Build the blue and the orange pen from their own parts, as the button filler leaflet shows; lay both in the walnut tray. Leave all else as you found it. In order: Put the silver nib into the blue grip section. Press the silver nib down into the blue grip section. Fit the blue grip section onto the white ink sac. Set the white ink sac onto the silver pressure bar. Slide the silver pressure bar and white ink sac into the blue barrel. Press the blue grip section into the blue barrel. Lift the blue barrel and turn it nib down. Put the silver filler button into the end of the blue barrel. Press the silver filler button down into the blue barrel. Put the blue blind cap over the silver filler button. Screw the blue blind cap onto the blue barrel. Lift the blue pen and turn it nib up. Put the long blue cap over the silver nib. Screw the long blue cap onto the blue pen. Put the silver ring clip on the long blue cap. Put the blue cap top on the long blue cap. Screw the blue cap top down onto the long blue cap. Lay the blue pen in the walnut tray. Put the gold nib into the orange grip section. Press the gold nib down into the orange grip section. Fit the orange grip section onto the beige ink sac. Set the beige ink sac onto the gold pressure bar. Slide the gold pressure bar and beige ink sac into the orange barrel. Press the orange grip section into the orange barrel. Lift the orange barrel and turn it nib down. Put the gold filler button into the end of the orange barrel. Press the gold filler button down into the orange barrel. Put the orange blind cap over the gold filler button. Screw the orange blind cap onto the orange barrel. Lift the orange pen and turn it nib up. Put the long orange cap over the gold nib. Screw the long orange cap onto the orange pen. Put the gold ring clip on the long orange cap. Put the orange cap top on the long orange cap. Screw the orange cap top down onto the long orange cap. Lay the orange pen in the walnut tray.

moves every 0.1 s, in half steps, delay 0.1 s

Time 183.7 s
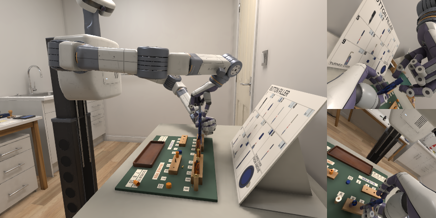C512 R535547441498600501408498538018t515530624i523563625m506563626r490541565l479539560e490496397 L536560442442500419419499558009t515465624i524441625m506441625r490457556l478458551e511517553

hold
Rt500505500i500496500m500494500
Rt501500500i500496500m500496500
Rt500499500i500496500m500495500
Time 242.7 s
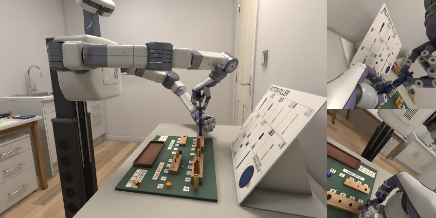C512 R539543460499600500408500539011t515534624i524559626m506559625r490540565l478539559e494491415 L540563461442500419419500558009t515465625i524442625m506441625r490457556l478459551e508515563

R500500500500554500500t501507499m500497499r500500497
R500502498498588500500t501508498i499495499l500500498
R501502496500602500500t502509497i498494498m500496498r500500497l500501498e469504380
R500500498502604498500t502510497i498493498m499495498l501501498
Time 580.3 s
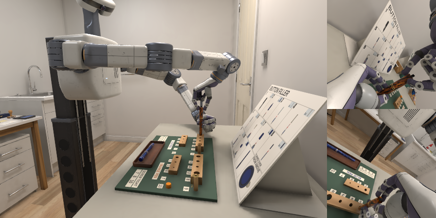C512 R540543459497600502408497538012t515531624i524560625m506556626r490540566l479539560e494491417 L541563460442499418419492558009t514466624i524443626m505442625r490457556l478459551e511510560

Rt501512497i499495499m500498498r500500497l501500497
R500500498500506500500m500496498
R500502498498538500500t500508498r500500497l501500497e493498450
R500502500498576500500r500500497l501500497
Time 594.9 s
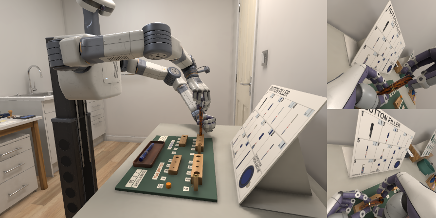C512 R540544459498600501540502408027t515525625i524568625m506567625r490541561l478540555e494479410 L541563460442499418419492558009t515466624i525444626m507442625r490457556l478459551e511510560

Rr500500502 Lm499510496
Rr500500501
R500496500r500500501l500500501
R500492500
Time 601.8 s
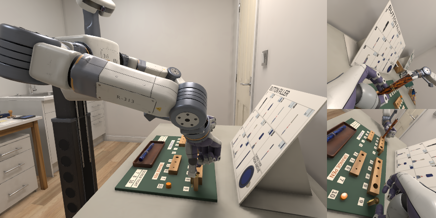C512 R519569364500600500546500589016t517526606i517569607m506544574r490540566l479539560e435495342 L541563460442499418419492558009t516467625i524444626m507443625r490457556l478459551e511510561

R498508500
R498514502
R498516502
R500516502
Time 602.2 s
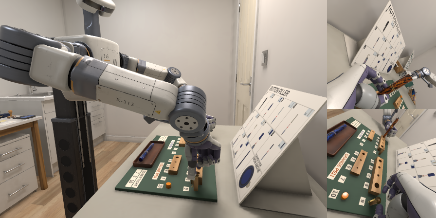C512 R519571364500600500546500589016t517526606i517569607m506544574r490540566l479539560e435495342 L541563460442499418419492558009t516467625i524444626m507443625r490457556l478459551e511510561

R500514502
R500510502
R500506500
hold
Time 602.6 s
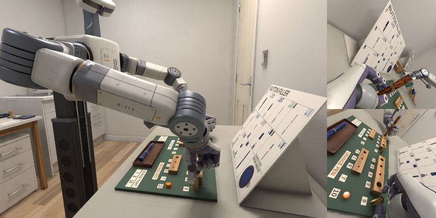C512 R519574364500600500546500589016t517526606i517569607m506544574r490540566l479539560e435497342 L541563460442499418419492558009t516467625i524444626m507443625r490457556l478459551e511510561

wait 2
Rt500505500i500495500
hold
Ri500495500
Ri500495500
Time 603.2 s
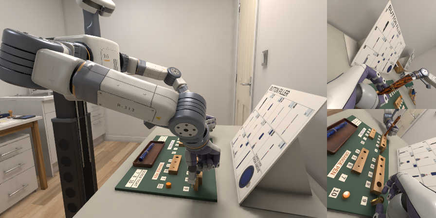C512 R519574364500600500546500589011t517529606i517565608m506544574r490540566l479539560e435497342 L541563460442499418419492558009t516467625i524444626m507443625r490457556l478459551e511510561

Rt500501500i500495500
Rt500501500i500495500
Rt500503500i500495500
Rt500504500i500495500
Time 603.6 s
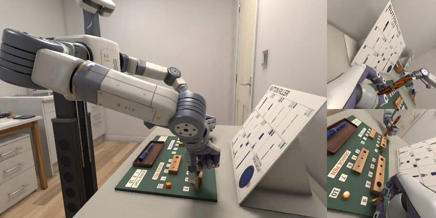C512 R519574364500600500546500589006t517531606i518560608m506544574r490540566l479539560e435497342 L541563460442499418419492558009t516467625i524444626m507443625r490457556l478459551e511510561

Rt500501500i500498499r500500499l500500499
Rt501503498i501497497m500500497r500500497l500500497
hold
Rt501504498i501496498m500500497r500500497l501500497
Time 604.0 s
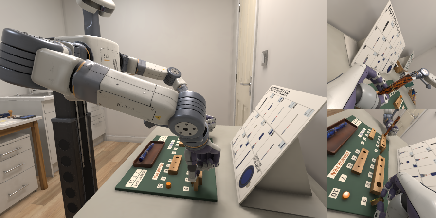C512 R519573364500600500546500589004t517532606i518558608m506544573r490540565l479539559e435496342 L541563460442499418419492558009t516467625i524444626m507443625r490457556l478459551e511510561

Rt500503499m500500497r500500497l501500497
Ri500496499m500500497r500500497
Rm500500497r500500497l500500498
R500502500
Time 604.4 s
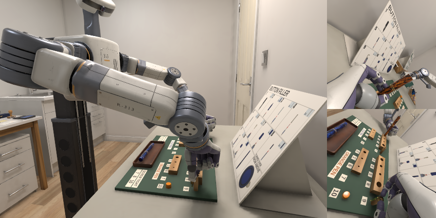C512 R519573364500600500546500589003t518534606i519558607m506544569r490540561l479539555e435496342 L541563460442499418419492558009t516467625i524444626m507443625r490457556l478459551e511510561

R500500500m500500497r500501498l500501498
R500496500
R500492500
R498484500m500501499r499501499l500501499
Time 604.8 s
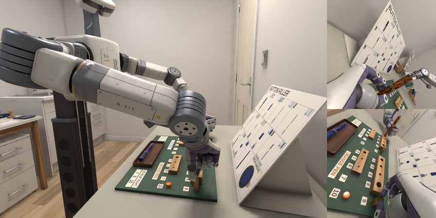C512 R519573364500600500546500589002t517534606i518558608m506544565r490541559l479540553e435496342 L541563460442499418419492558009t516467625i524444626m507443625r490457556l478459551e511510561

R496480501
R496474501
R496466501
R499456506 Lt503475490i498512495m498509496
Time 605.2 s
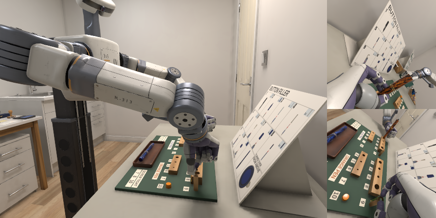C512 R518568364500600500546500589003t517534606i518558608m506545565r490541558l478541552e433495341 L541563460442499418419492558009t516467625i524444626m507443625r490457556l478459551e511510561

R504444517500502500500e490478497
R507436537e498470498
R511432560500504500500
R515440581500506500500
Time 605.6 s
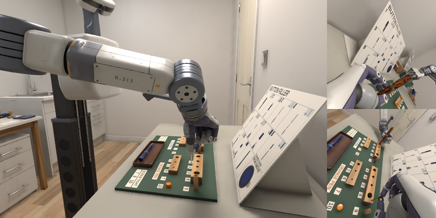C512 R519554372500600500548500588003t517534606i518558608m506545565r490541558l478541552e432489341 L541563460442499418419492558009t515466624i525443626m506442625r490457556l478459551e511510560

R520450598500508500500
R521462608502510500500
R522470612502508500500e542480514 Le500502500
R522476614500508500500e552474520
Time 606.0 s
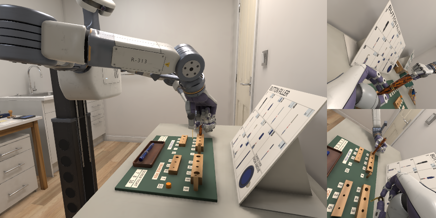C512 R523546390500600500553500585003t517534606i518558608m506545565r490541558l478541552e436487342 L541563460442499418419492558009t515466624i525443626m506442625r490457556l478459551e511510560

R522482614500510500500
R522486616500510500500
R522488614502508500500
R522488614502508500500e567476540
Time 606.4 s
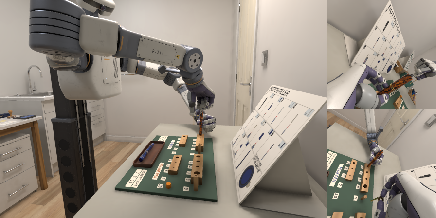C512 R528542417500600500558500581003t517534606i518558608m506545565r490541558l478541552e451482349 L541563460442499418419492558009t515466624i525443626m506442625r490457556l478459551e511510560

R522492616500510500500e573468551
R520494610500508498500
R519496604500508498500
R517498591500506500500
